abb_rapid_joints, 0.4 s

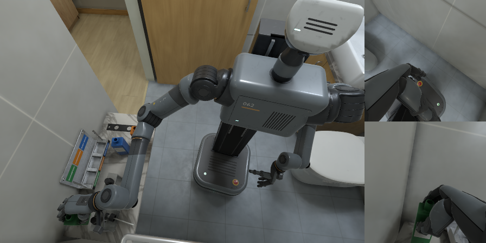R joints 13 49 -13 87 -13 -77 112, 613 -576 944, 48 -32 -82, 1 -93 37, 42, tips 16 17 124, 26 74 124, 6 76 125, -15 78 121. L joints -55 15 -8 118 -151 50 -109, 195 138 662, 11 -76 -64, -26 -64 72, 96, tips 17 13 122, 29 -106 123, 6 -107 125, -18 -107 121. Torso joints 655. Base. Camera 510 -174 1700, -46 -15 -87, -28 96 -2
T_ROB_R: MoveAbsJ [13.3,49.0,-13.5,87.1,-12.9,-76.7,112.2], vmax, fine, tool0;
T_ROB_R: g_MoveTo 41.6;
T_ROB_R: Set_thumb [16.1,17.1,123.6];
T_ROB_R: Set_index [26.0,74.2,124.4];
T_ROB_R: Set_middle [5.6,76.1,124.6];
T_ROB_R: Set_ring [-15.4,78.2,120.6];
T_ROB_L: MoveAbsJ [-55.4,15.5,-7.9,118.0,-151.2,49.9,-108.8], vmax, fine, tool0;
T_ROB_L: g_MoveTo 96.0;
T_ROB_L: Set_thumb [16.9,12.6,122.0];
T_ROB_L: Set_index [29.1,-106.0,123.5];
T_ROB_L: Set_middle [5.6,-106.9,124.6];
T_ROB_L: Set_ring [-18.0,-107.0,121.0];
Set_torso [654.6];
Set_base [0.0,0.0,0.0];

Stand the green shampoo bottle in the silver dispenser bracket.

T_ROB_R: MoveAbsJ [13.3,48.8,-13.1,89.3,-12.9,-78.9,111.3], vmax, fine, tool0;
T_ROB_R: g_MoveTo 26.7;
T_ROB_R: Set_thumb [19.1,39.1,118.6];
T_ROB_R: Set_index [25.0,64.2,122.4];
T_ROB_R: Set_middle [5.6,69.7,123.4];
T_ROB_R: Set_ring [-15.5,75.3,120.3];
T_ROB_L: MoveAbsJ [-55.4,15.5,-7.9,117.9,-151.1,49.8,-108.9], vmax, fine, tool0;
